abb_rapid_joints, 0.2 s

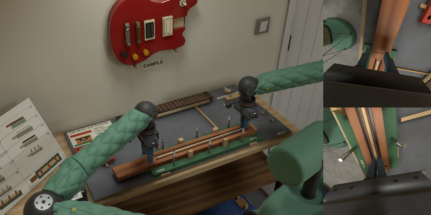R joints 131 49 -124 123 -69 76 -26, 629 -212 66, 0 -2 -100, 100 0 0, 5. L joints 111 60 -96 124 105 -94 154, 613 263 94, 0 0 -100, 100 0 0, 40. Torso joints 486. Base. Camera -478 721 1150, 74 -35 -57, -44 -90 -1
T_ROB_R: MoveAbsJ [131.0,48.8,-124.1,122.8,-69.4,76.4,-26.3], vmax, fine, tool0;
T_ROB_R: g_MoveTo 4.8;
T_ROB_L: MoveAbsJ [110.7,60.1,-95.6,123.9,105.1,-94.4,153.7], vmax, fine, tool0;
T_ROB_L: g_MoveTo 40.5;
Set_torso [485.8];
Set_base [0.0,0.0,0.0];

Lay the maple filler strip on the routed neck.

T_ROB_R: MoveAbsJ [130.8,48.8,-124.1,122.9,-69.6,76.2,-26.3], vmax, fine, tool0;
T_ROB_R: g_MoveTo 0.2;
Set_base [-0.1,0.0,0.0];
